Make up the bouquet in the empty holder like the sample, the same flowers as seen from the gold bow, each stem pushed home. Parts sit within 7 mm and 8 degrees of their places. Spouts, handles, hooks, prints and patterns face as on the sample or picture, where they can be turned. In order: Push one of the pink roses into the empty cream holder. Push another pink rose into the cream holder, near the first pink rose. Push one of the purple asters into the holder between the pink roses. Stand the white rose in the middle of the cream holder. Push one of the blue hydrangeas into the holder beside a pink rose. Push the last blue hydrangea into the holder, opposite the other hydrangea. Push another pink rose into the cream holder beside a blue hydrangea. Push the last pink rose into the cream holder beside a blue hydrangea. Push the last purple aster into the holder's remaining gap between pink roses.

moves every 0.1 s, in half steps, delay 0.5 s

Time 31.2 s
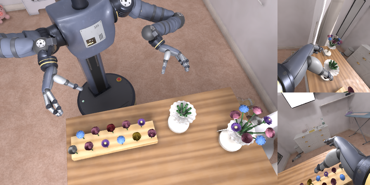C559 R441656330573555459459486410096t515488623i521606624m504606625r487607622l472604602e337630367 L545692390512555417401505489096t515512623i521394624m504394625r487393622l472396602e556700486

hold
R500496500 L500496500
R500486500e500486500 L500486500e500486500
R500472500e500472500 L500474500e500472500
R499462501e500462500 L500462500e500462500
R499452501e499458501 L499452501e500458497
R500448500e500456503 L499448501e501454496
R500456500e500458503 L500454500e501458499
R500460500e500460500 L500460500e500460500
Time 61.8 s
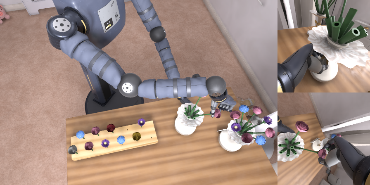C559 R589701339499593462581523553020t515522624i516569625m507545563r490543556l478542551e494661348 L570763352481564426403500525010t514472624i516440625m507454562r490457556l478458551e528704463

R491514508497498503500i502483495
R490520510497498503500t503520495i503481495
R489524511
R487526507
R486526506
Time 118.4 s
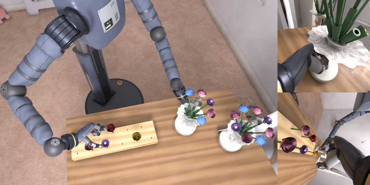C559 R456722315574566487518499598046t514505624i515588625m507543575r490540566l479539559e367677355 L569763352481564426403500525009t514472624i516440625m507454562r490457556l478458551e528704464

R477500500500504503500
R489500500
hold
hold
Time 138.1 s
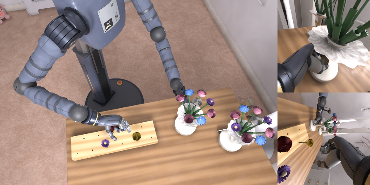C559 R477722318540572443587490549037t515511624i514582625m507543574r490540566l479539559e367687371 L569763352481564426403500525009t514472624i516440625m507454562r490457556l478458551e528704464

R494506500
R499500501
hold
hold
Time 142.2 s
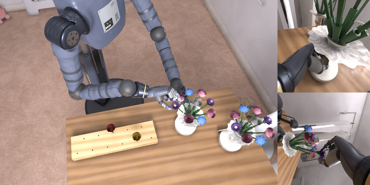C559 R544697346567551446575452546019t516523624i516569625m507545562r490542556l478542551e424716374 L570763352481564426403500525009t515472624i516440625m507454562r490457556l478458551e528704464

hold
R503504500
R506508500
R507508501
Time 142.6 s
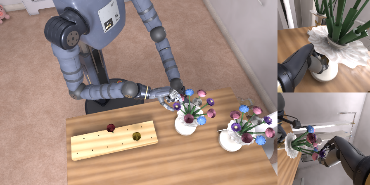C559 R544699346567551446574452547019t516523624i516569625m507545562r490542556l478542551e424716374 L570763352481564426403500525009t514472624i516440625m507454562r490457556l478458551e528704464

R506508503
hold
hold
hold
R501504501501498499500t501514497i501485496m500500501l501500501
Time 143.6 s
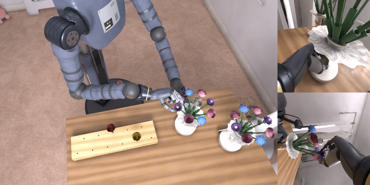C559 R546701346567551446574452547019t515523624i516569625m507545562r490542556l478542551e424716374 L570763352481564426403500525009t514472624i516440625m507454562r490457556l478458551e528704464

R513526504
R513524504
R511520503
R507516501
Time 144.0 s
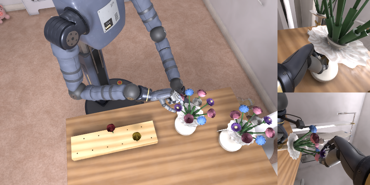C559 R547704346568550446573451547017t515524624i516567625m507545563r490543556l478542551e424716375 L569763352481564426403500525009t514471624i516440625m507454562r490457556l478458551e528704464

R504510501500500500500
hold
hold
R501504499t503514497i502486496 Lt503486496i502514495
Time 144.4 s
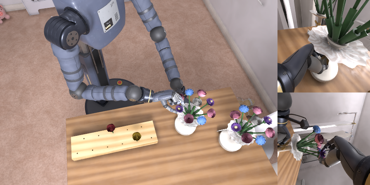C559 R549708347568550446573450547016t515525624i515567625m507545562r490543556l478542551e425716375 L569763352481564426403500525009t514471624i516440625m507454562r490457556l478458551e528704464

R499500499t501505499i501495499 Lt501495499i501505499
R499498499t500499500i500501500 Lt500501500i500499500
R499498499t500498500i500502500 Lt501502500i500498500
R493486499t500497500i500503500 Lt501503500i500497500
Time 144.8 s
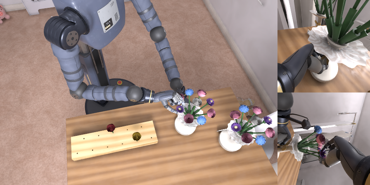C559 R550709347568549446573450547016t514525623i515567625m507545562r490543556l478542550e425716376 L569763352481564426403500525009t514471624i516440625m507454562r490457556l478458551e528704464

R483472494t500497500i500503500 L501500504t502504500i500496500
R466454488t500488500i500513500m500499505r500498503l500499503 L503496517t502512500i500487500m500501505r500502504l500502504
R449442480t500485500i500516500m500498507r500499503e472492480 L507490535t502521500i499480500m500503508r500501504l500501503
R432444466t500489500m500499508r500498506l501498506 L514480560t502519500m499501508r500502507l501502505
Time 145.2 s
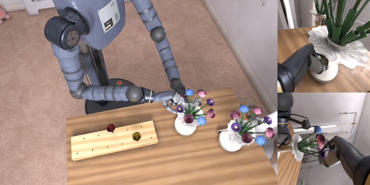C559 R549708347568550447573450547020t514522624i515569625m507545562r490543556l478542550e425716375 L569763352481564426403500525013t513474624i516438625m507454562r490457556l478458551e528704464

R423454456t501495500m500500506r500499504l501499503 L519470579t501506500i500491500m499500506l501500503
R416462448m500500505 L523462589500500500500t500498500m500500504r500500503l500500503e539484602
R414464447r500500502l500500502 L522454591m500500503r500500502l500500502e540474604
R420470450r500500502 L521452586t499498500r500500502e536468596
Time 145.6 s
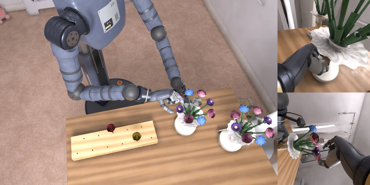C559 R542699344568550446573450547036t514511624i515582625m507544567r490542558l478541553e420715372 L570761356481564426403500525031t515486624i515425626m507456567r490459559l478460554e530704468

R427474454r500500502 L518454578l501500501e529466584
R444480463r500500502l500500502 L515462561r500500502l501500501e521470564
R461486471 L511472543e515476544
R479494484 L507486521
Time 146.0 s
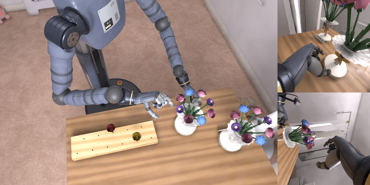C559 R524690334568550447573450547044t515506624i515587625m507543574r490541563l479540556e402707360 L575753374482565426403500524041t515492624i515416625m506457573r490459564l478460557e538701490

Rr500499501l501500501 Ll500500501
hold
hold
hold
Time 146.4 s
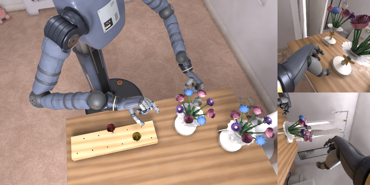C559 R511686325568550447573450547044t515506624i515587625m507543574r490541565l478539559e387695352 L578745388481564426403500525040t515491624i515416625m506456574r490460566l479460559e542695505

hold
hold
R501500499
hold
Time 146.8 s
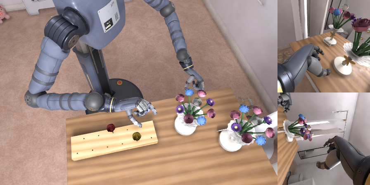C559 R511686325568550446573450547044t515506624i515587625m507543574r490540566l479539560e386694352 L579744389481564426403500525040t515491624i515416625m506456574r490460567l478461560e543694506

R500500500
hold
hold
hold
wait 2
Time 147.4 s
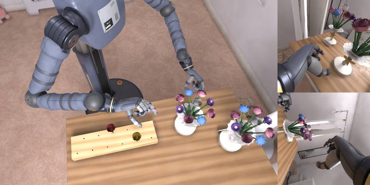C559 R511686325568550446573450547044t515506624i515587625m507543574r490540566l479539560e386694352 L579744389481564426403500525040t515491624i515416625m506456574r490460567l478461560e543694506

hold
hold
hold
hold
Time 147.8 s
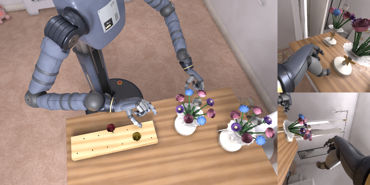C559 R511686325568550446573450547044t515506624i515587625m507543574r490540566l479539560e386694352 L579744389481564426403500525040t515491624i515416625m506456574r490460567l478461560e543694506

hold
hold
hold
hold
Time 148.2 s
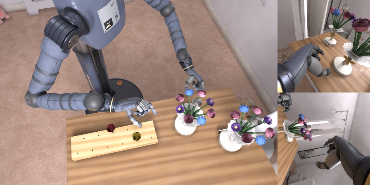C559 R511686325568550446573450547044t515506624i515587625m507543574r490540566l479539560e386694352 L579744389481564426403500525040t515491624i515416625m506456574r490460567l478461560e543694506

done
